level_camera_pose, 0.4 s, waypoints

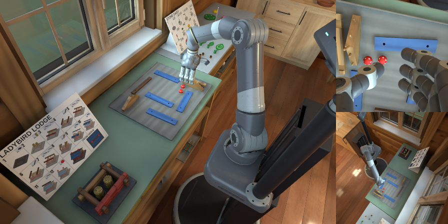R 166 855 1027, 0 100 -1, -40 -1 -92, 25, tips 0 -25 176, 30 23 178, 0 23 178, -30 23 178. Base. Camera 1025, 3 75 66, 100 -4 0
R541714507500600499460499408025t500500500i500500500m500500500r500500500 B500500500

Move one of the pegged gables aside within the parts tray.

R554724530500600501448501414026r500499500
